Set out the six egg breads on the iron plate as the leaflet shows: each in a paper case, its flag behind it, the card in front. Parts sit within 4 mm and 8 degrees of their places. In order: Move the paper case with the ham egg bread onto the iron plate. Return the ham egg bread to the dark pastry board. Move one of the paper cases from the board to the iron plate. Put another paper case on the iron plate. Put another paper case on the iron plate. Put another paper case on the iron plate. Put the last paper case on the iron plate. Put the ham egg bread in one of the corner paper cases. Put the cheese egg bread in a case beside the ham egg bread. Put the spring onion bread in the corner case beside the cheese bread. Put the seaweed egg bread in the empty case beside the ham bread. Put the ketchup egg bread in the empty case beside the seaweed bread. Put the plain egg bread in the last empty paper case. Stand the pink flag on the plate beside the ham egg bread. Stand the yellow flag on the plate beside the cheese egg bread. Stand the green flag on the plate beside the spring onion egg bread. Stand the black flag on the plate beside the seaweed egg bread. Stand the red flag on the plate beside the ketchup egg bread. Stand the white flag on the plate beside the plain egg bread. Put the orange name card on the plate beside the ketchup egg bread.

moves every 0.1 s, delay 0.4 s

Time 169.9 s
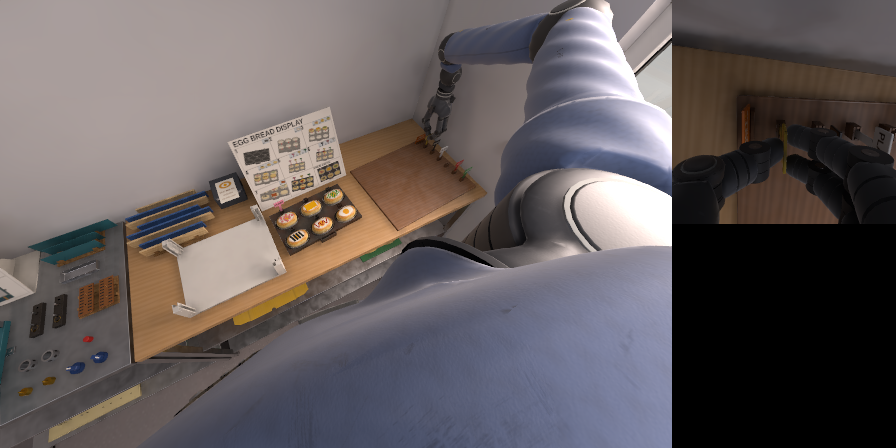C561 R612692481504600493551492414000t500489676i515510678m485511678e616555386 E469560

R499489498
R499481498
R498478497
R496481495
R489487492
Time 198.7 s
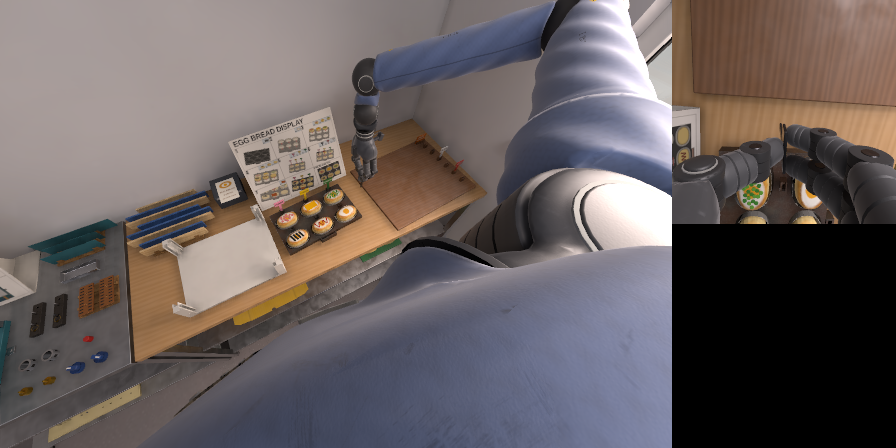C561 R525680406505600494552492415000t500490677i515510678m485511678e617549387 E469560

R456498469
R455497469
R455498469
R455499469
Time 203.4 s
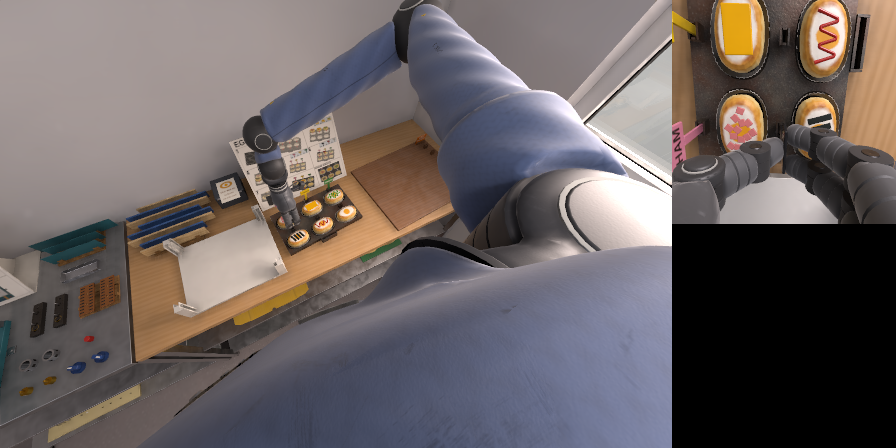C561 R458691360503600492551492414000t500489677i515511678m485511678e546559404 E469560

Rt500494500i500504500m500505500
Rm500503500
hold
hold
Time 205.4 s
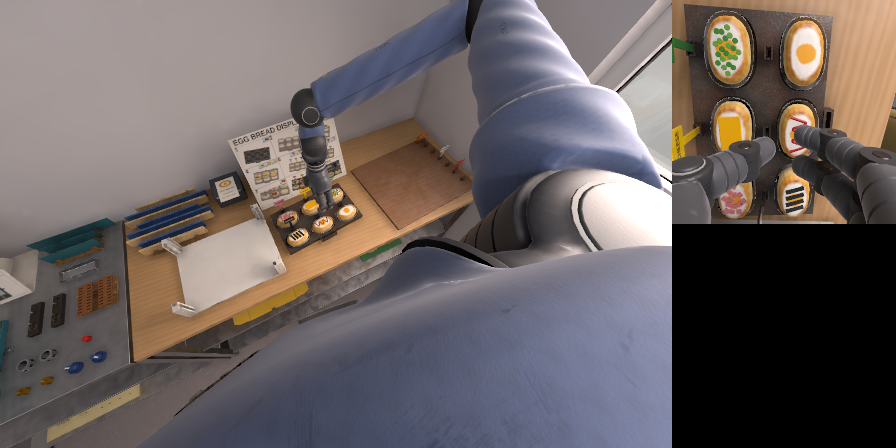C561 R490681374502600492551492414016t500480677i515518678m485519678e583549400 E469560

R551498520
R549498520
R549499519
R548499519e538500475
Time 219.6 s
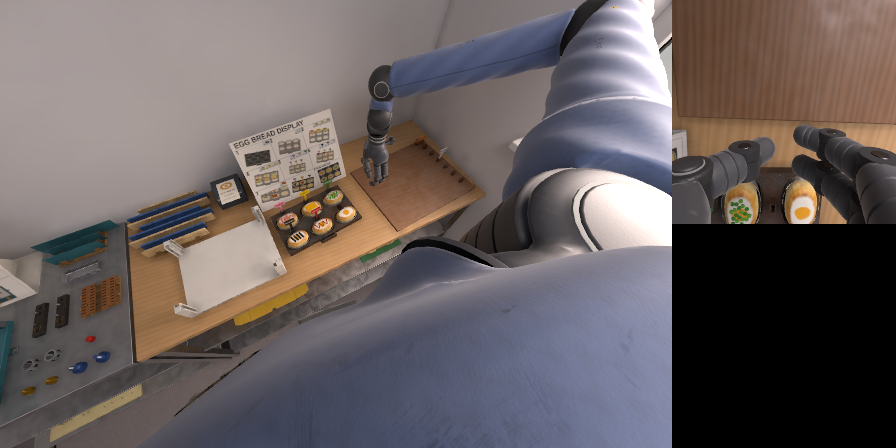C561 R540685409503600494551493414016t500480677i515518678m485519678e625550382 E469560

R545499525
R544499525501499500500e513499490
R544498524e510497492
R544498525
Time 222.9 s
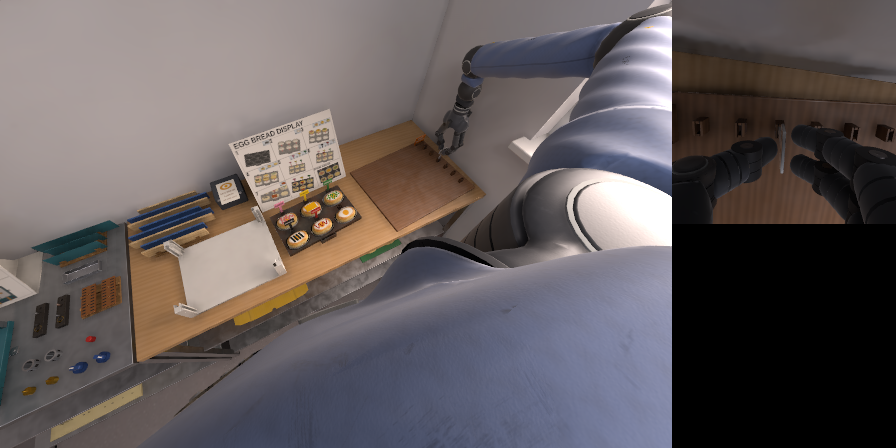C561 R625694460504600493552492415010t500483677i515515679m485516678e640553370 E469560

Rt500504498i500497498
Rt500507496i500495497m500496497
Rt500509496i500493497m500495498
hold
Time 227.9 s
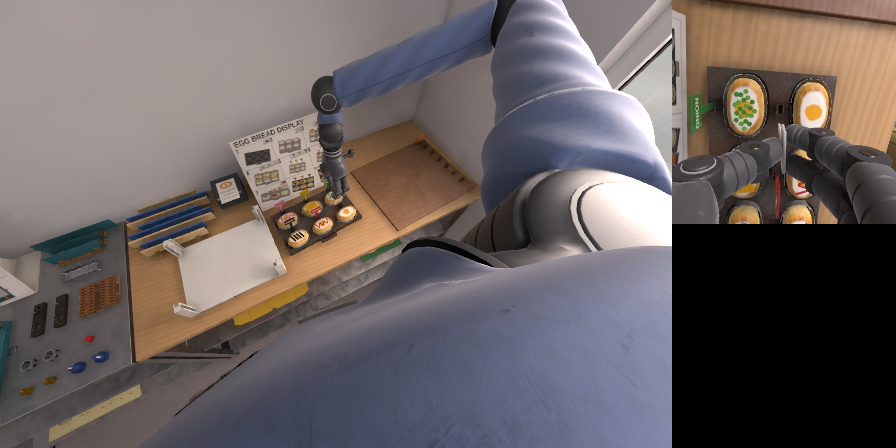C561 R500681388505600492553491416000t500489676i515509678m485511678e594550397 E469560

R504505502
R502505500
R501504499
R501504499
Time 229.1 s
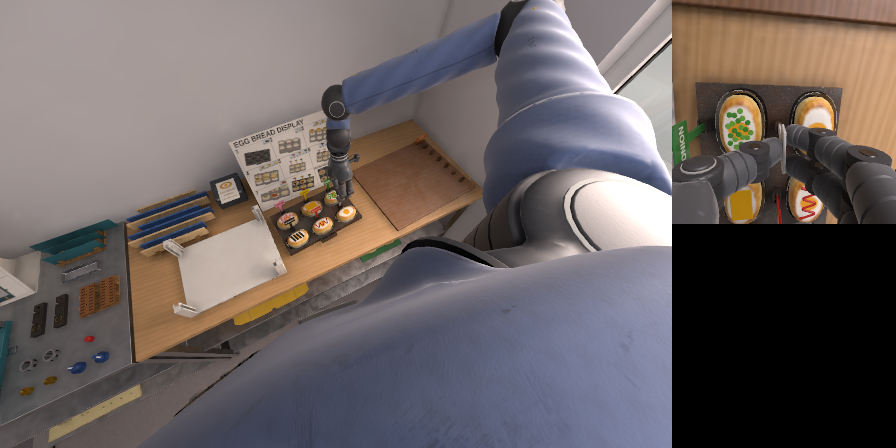C561 R505690390503600491551491414000t500489676i515509678m485511678e598554395 E469560

hold
Rt500506498i500496498m500495498
Rt500502499i500498499m500498499
Rt500499500i500501500m500501500
Rt500498500i500502500m500502500
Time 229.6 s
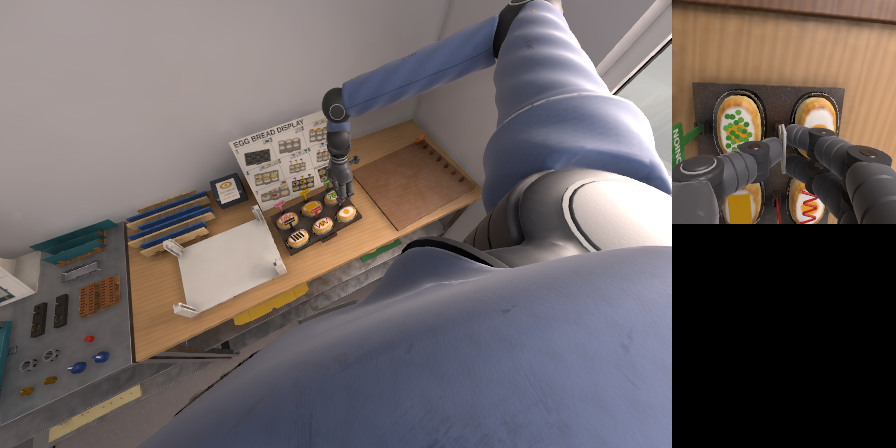C561 R505691390503600491551491414000t500489676i515509678m485511678e598555395 E469560

Rt500497500i500503500m500504500
Rt500496500i500504500m500505500
Rt500495500i500506500
hold
hold
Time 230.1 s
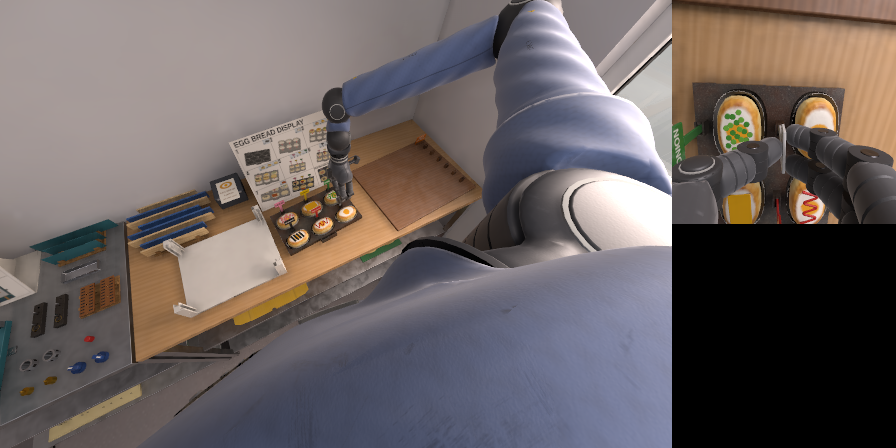C561 R505691390503600491551491414002t500487677i515511678m485512678e598555395 E469560

hold
hold
R500489499
R500481499t500499500i500501500m500502500e503490499
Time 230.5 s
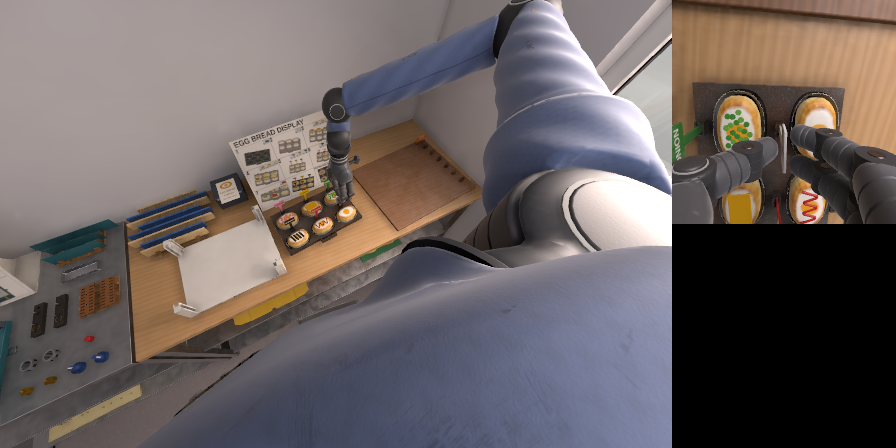C561 R505691390503600491551491414011t500482677i515516678m485516678e598555395 E469560

R504481502
R509487508t500499500
R517491516
R524494523
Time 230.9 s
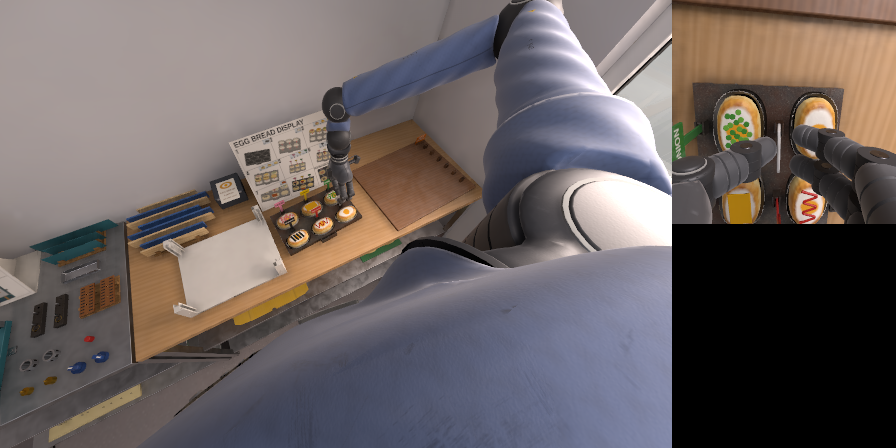C561 R505689390503600491551491414013t500481677i515517678m485517678e599554395 E469560

R531499529e524496489
R535501533e523497489
R537501534e522498489
R538502535
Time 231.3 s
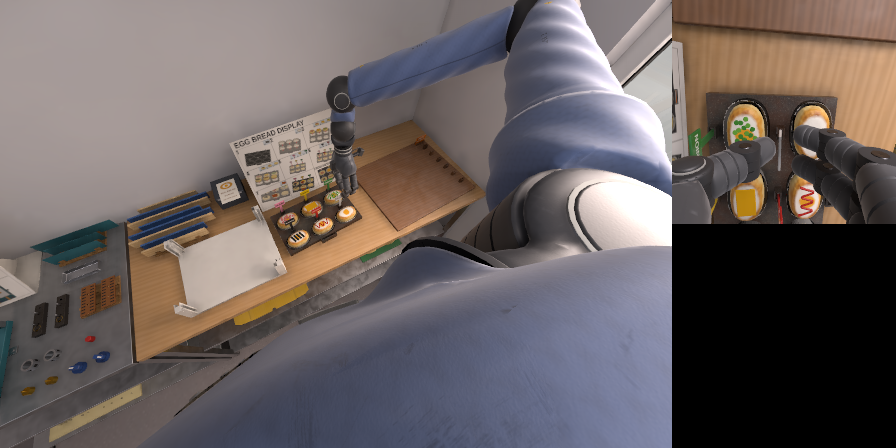C560 R510684394503600491551491414015t500481677i515518678m485518678e604551393 E469560

R536501535
R537502534
R537501534
R537501535
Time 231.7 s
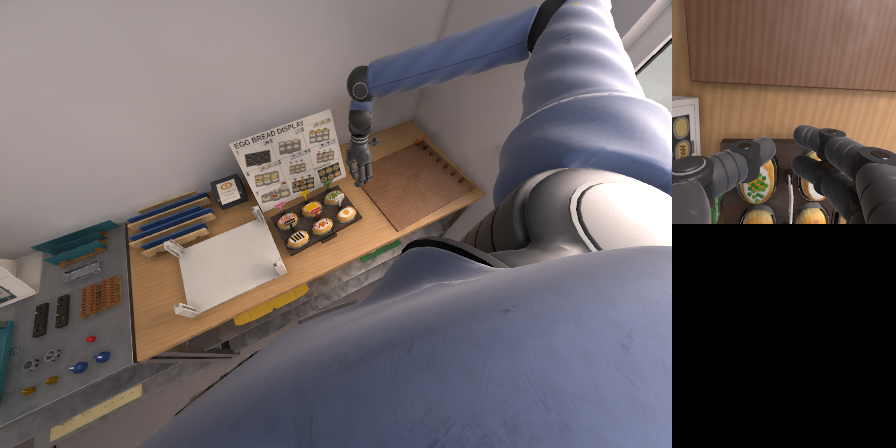C561 R524686409503600491551490414015t500480677i515518678m485519678e614550388 E469560

R536502535502500499500e506499496
R537502534e504498498
R536501534e501500500
R536501535e500502500
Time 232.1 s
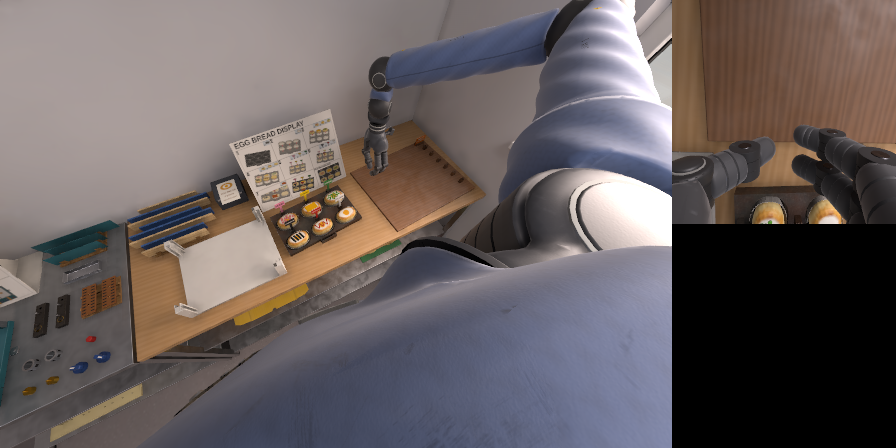C561 R541687425503600491551490414015t500480677i515518678m485519678e621551384 E469560

R537501535501500500500e496502502
R537502534e495505503
R537501535e490504505
R536502534e488507507
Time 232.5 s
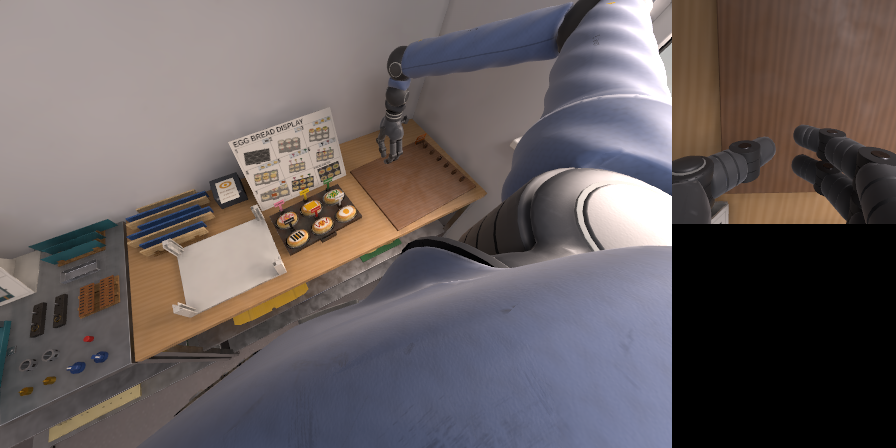C561 R557687441504600492551491414015t500480677i515518678m485519678e624549382 E469560

R536501534e484505509
R538502535502499499500e482510510
R536499535e478510512
R536502534e471512515
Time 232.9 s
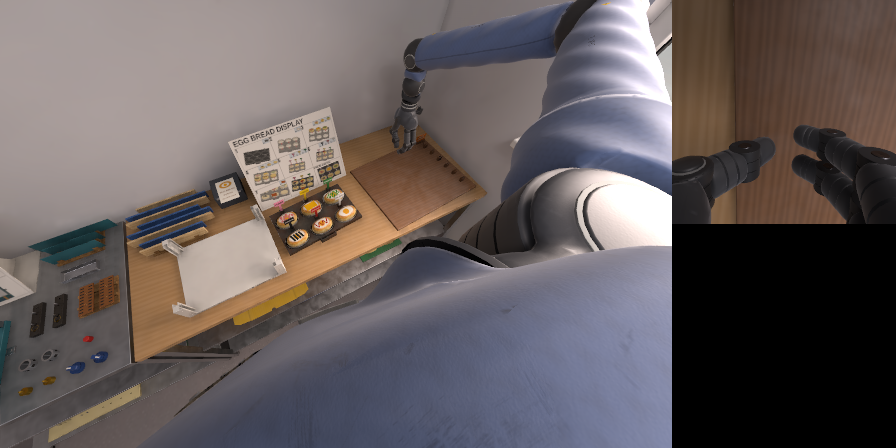C561 R574689458503600492551491414015t500480677i515518678m485519678e622550383 E469560

R536504533e465518517
R533501531
R525499524
R517501515
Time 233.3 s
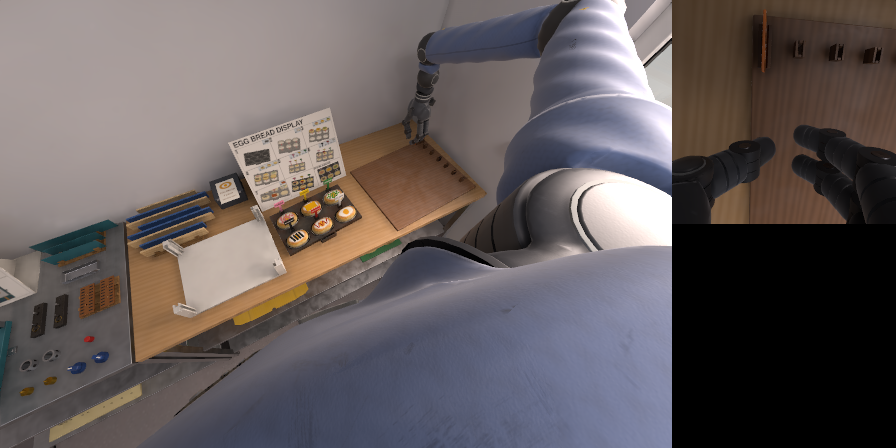C561 R590691474504600492552492415015t500480677i515518678m485519678e616552386 E469560

R508499506
hold
hold
R499498497501500500500
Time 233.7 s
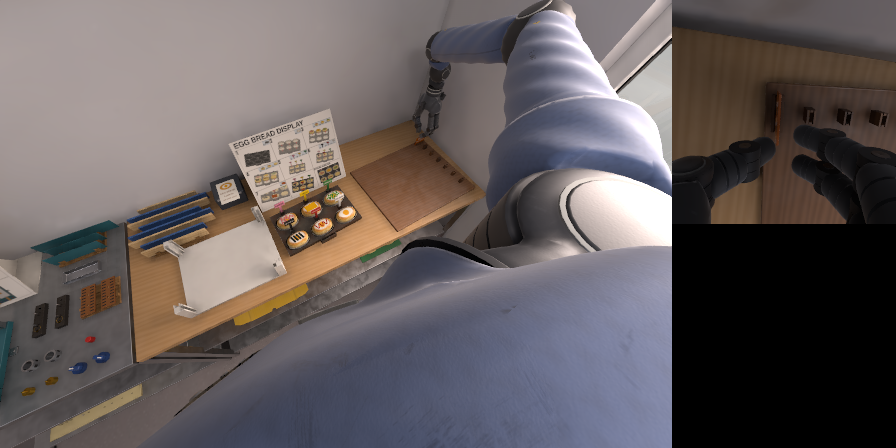C561 R605693488504600492552491415015t500480677i515518678m485519678e603558392 E469560

hold
hold
hold
hold
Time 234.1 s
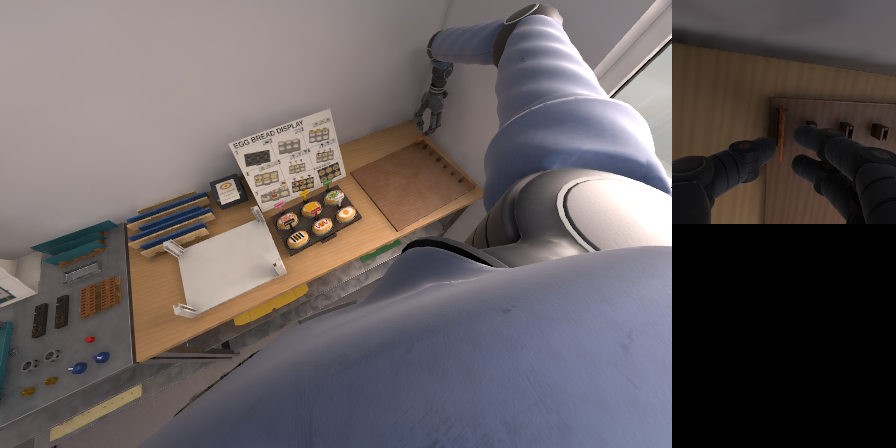C561 R607693490504600493552492415015t500480677i515518678m485519678e601560393 E469560

R500497496
R500497495
hold
hold
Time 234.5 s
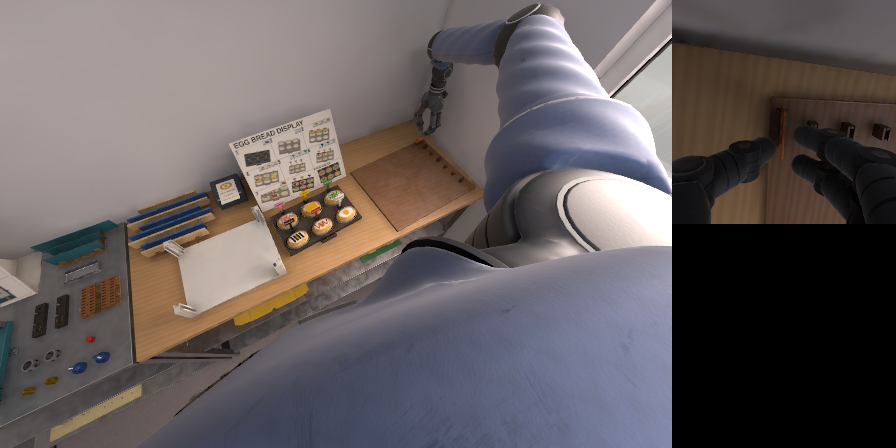C561 R607693490504600494552492415015t500480677i515518678m485519678e601560393 E469560

hold
R500508498
R501518498
R501520497
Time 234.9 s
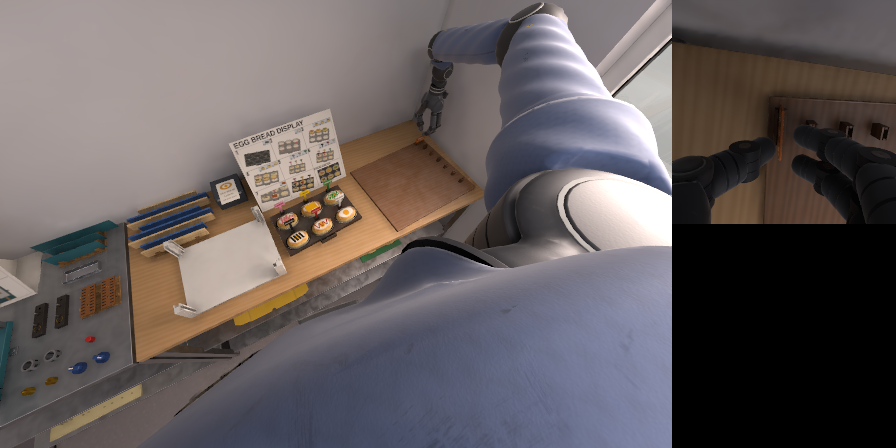C561 R607693490504600494552492415015t500480677i515518678m485519678e602559393 E469560

R500515497
R500507497
hold
hold
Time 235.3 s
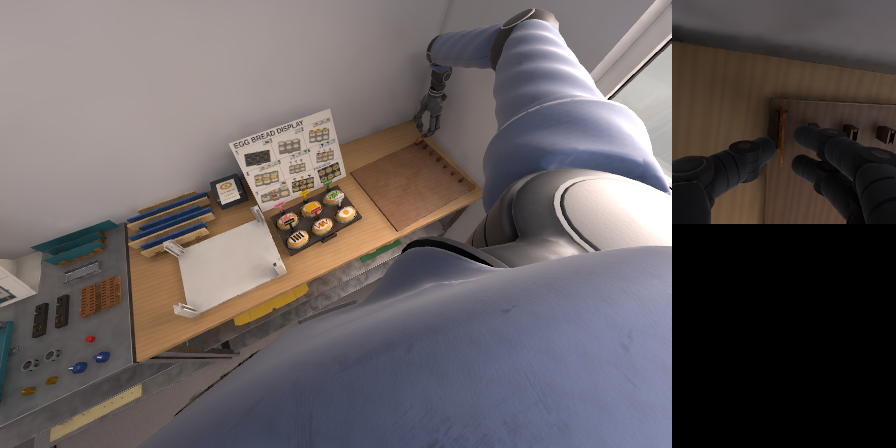C561 R607697490504600493552492415015t500480677i515518678m485519678e600563394 E469560

Rt500505500i500495500m500495500
Ri500494500
Rt500506500i500494500m500494500
Rt500506500i500494500m500494500
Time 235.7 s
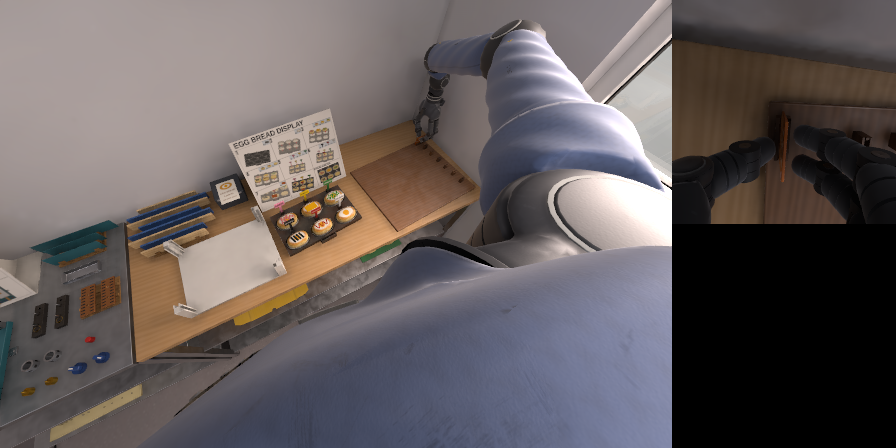C561 R607702490504600493552492415015t500480677i515518678m485519678e598566393 E469560

Rt500505500i500494500m500494500
Rt500505500m500494500
Rt500503498i500498498m500498498
Rt500506496i500496497m500497497
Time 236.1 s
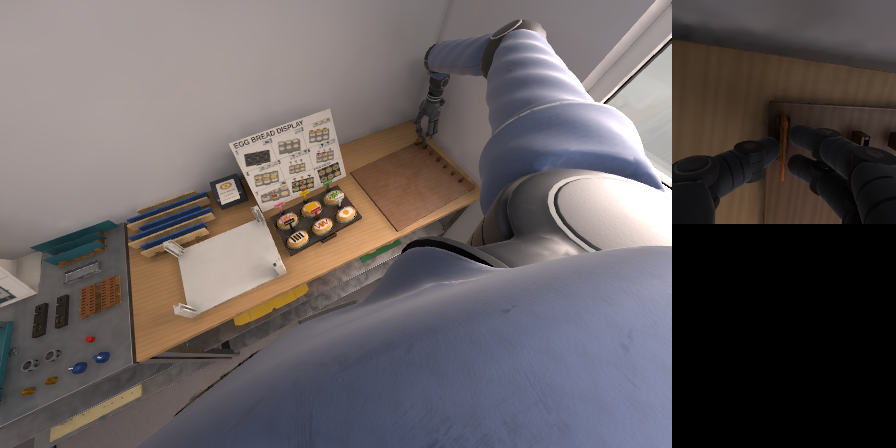C561 R607702490504600494552492415006t500485677i515513679m485514678e598566394 E469560

Rt500508496i500494497m500495497
hold
hold
R500488496
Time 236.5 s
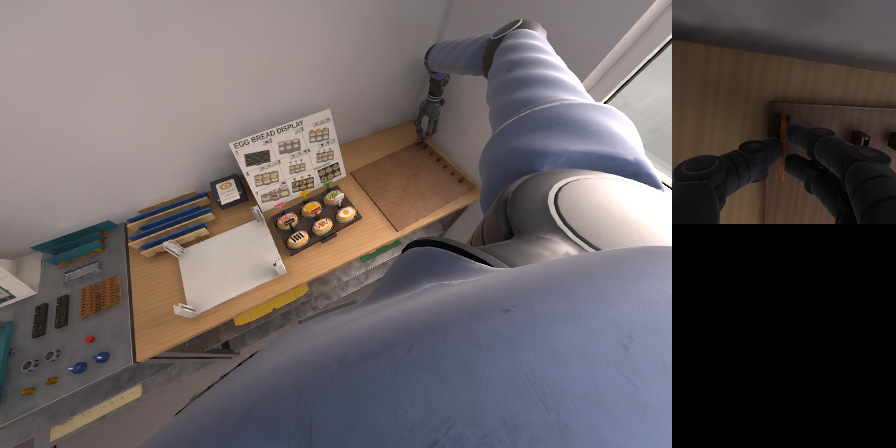C561 R607702490504600494552492415000t500488678i515510679m485510679e598566394 E469560

R500480496
R499478495
R497481492
R494488484
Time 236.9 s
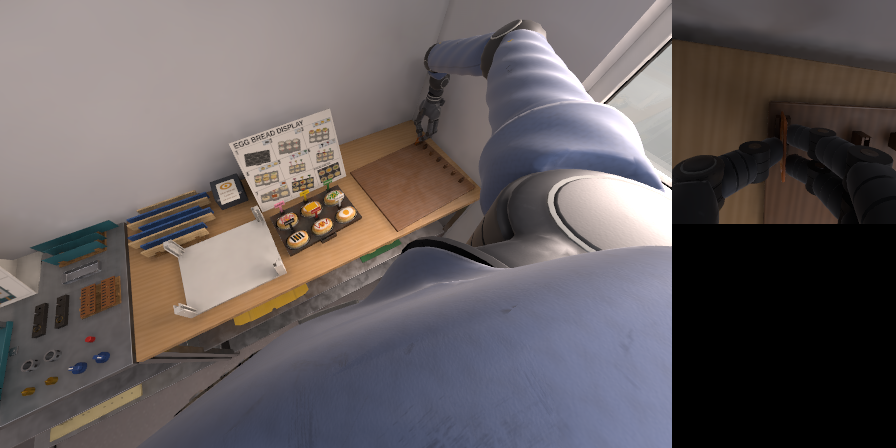C561 R607702490504600494552492415000t500489676i515510678m485511678e598566394 E469560

R491495475499500500500
R485498464499500501500
R480498455499500501500
R478497450499500501500
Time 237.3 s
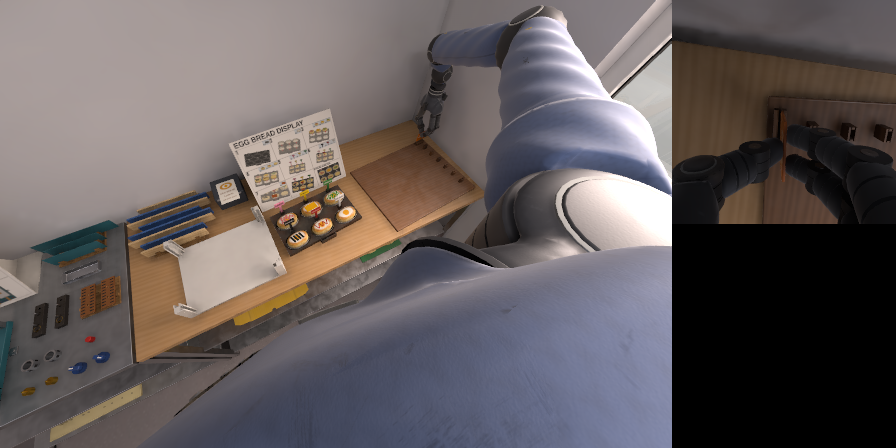C561 R607694489504600494552493415000t500489676i515510678m485511678e604560392 E469560

R475497449498500502500
R474498450
R473499451498500502500
R472499451
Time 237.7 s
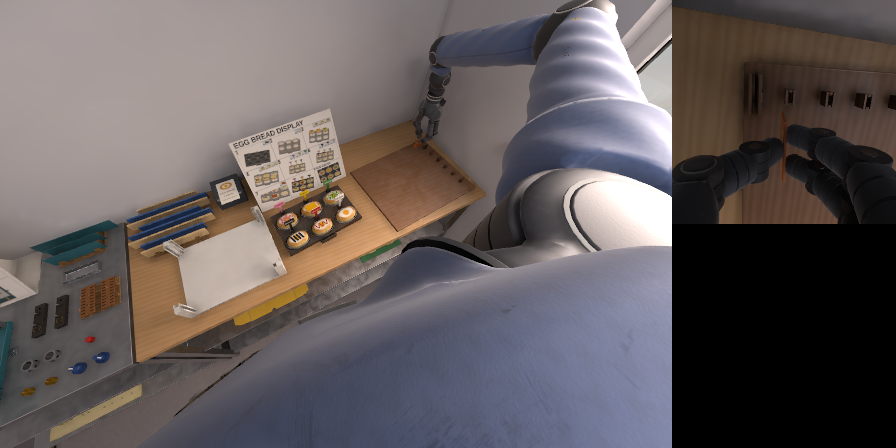C561 R601693474504600493552492415000t500489676i515510678m485511678e620554384 E469560

R472499452498500502500
R471499453
R469499453498500501500e506500495
R468498454498500502500e504499497
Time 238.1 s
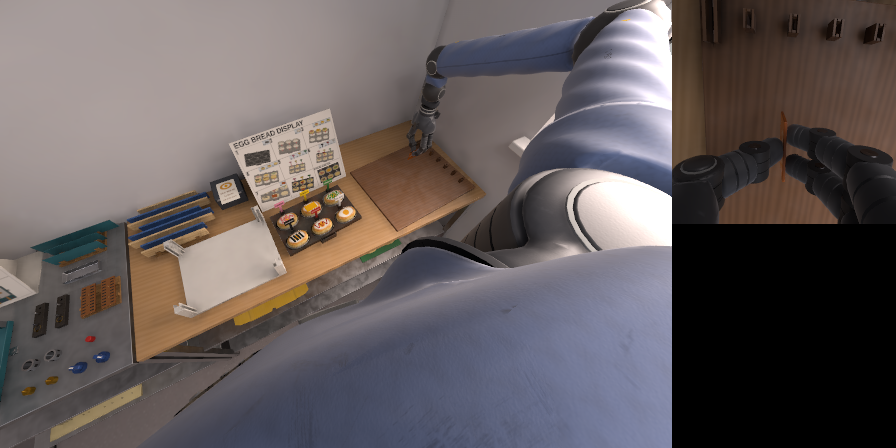C561 R589693453502600492552492415000t500489676i515510678m485511678e633552376 E469560

R467498454
R467499455498500501500
R466499455498499501500
R465499456498499502500
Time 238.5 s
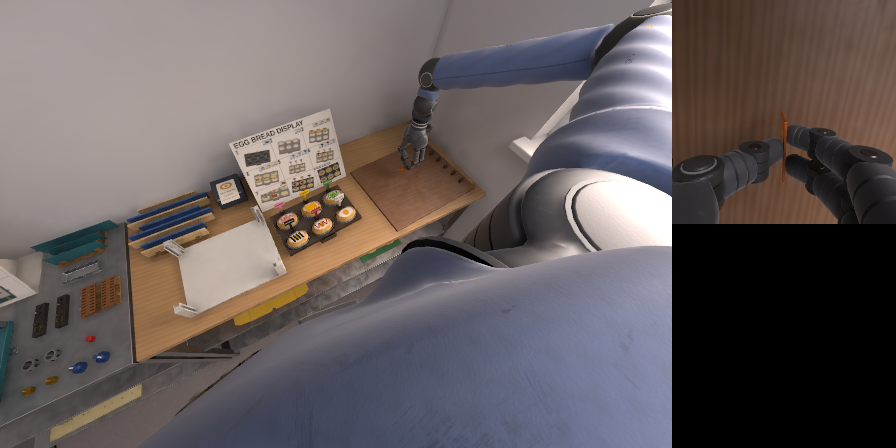C561 R577693433501600491552492415000t500489676i515510678m485511678e640552370 E469560

R464499458
R463499458e490501509
R463499459498500501500e487502511
R461498461e484503513
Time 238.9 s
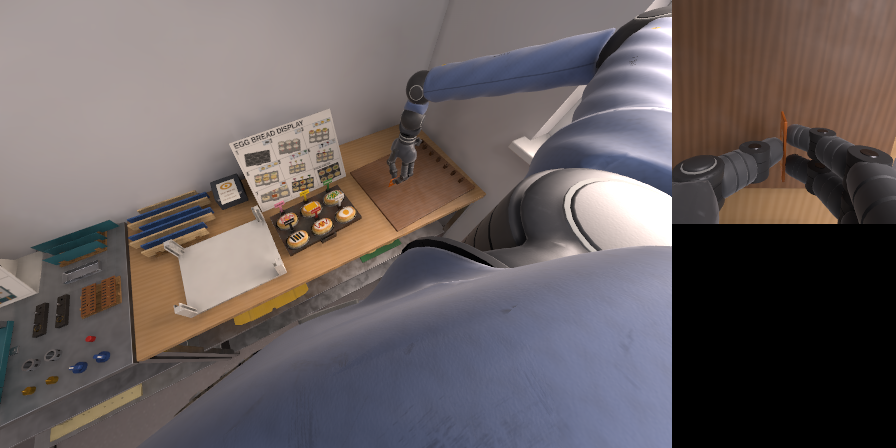C561 R562693413500599490553491416000t500489676i515510678m485511678e641553369 E469560

R461499461498500502500e482504514
R460499462e479506515
R460498462e477507516
R459498463499500501500e473506518
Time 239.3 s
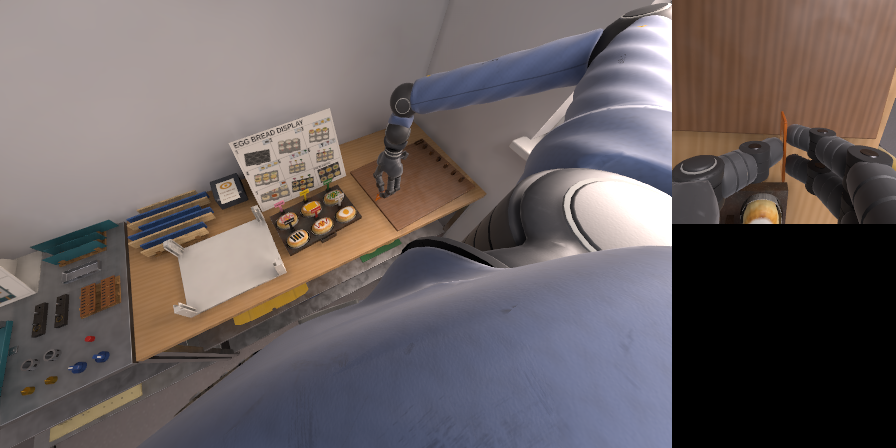C561 R547693395498599488553491416000t500489676i515510678m485511678e637554373 E469560

R459500464498500502500e470507518
R457499465
R456500466
R457502467499500501500
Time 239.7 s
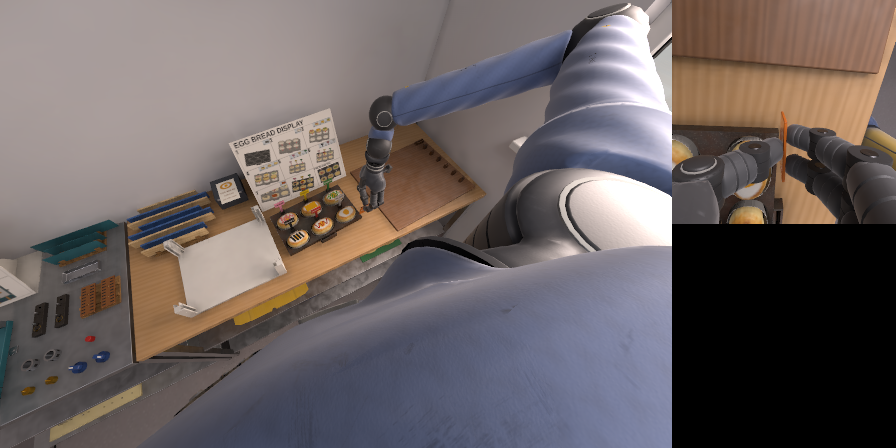C561 R529693378497599487553491416000t500489676i515510678m485511678e627556380 E469560

R460502470
R469501477499500501500e471508511
R478500483e480504507
R489499491e493502502
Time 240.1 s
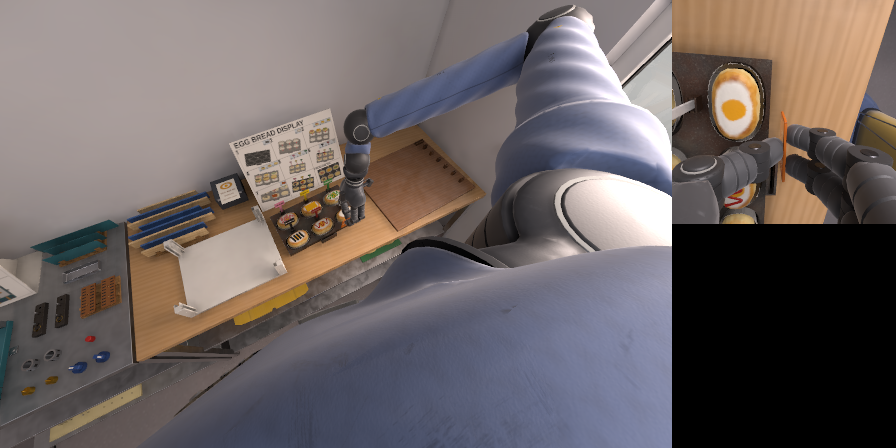C560 R511693363495599485553490416000t500489676i515510678m485511678e610560390 E469560

Re502501500
R500499499500500501500
hold
hold
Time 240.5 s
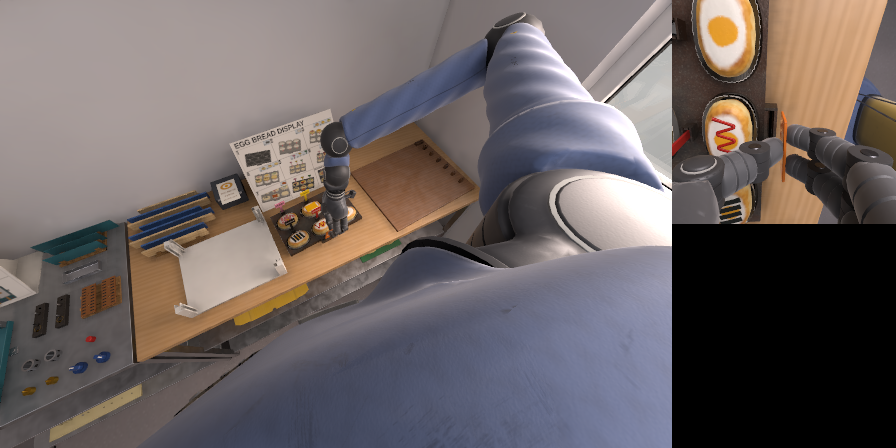C561 R497695353495599484553489416000t500489676i515510678m485511678e596564396 E469560

R497500502501501499500
R495501505502503499500
R495502505502502499500
R497503502
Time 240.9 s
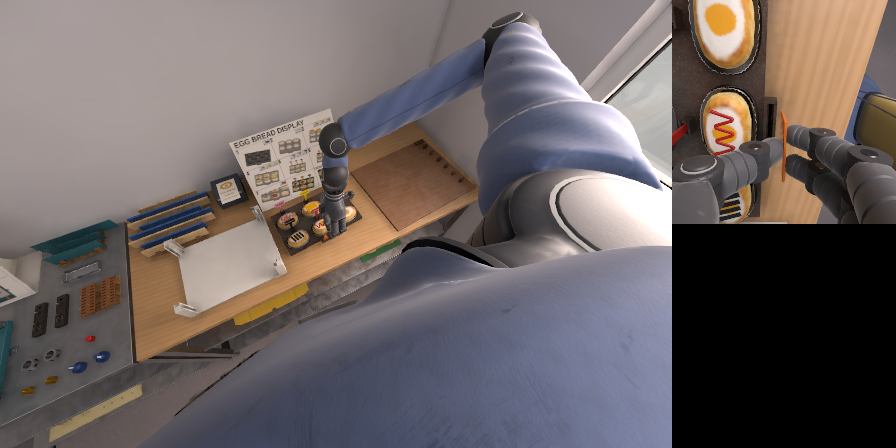C561 R496694352494599484553490416000t500489676i515510678m485511678e595564396 E469560

R499503500
R500504499
R500505499
R500505499
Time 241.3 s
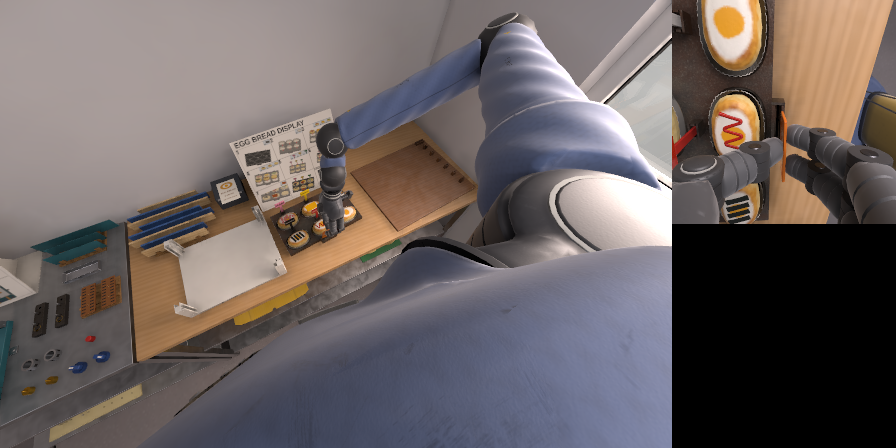C560 R495695355494599486551491415000t500489676i515510678m485511678e593565397 E469560

R500503498
R500501499
R502499500
R503499500
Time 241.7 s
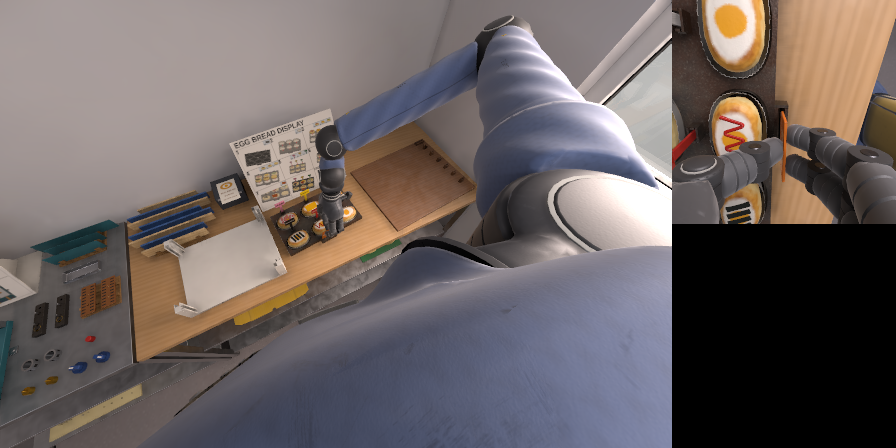C560 R495698355495599486551491415000t500489676i515510678m485511678e592566397 E469560

R500500499502500497500
R497502497504500493500
R495504497505500491500
R495505496505500492500
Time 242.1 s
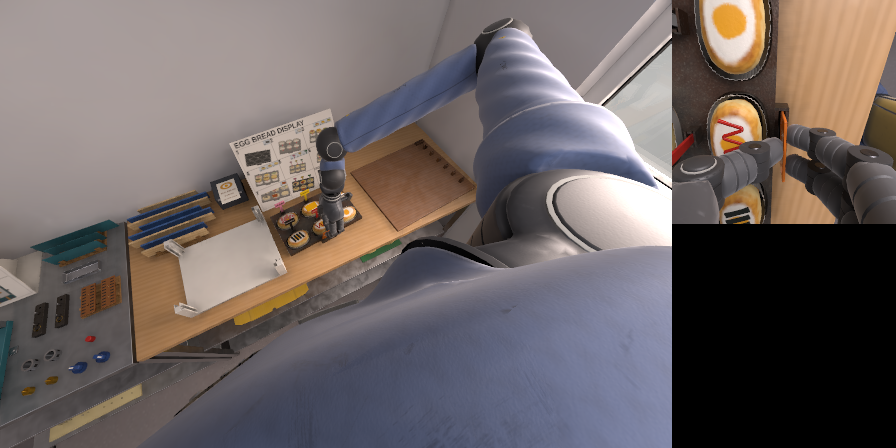C561 R495699355495599486551491415000t500489676i515510678m485511678e593567396 E469560

R497505496504500495500
R499505496e491502502
Re498501500
hold
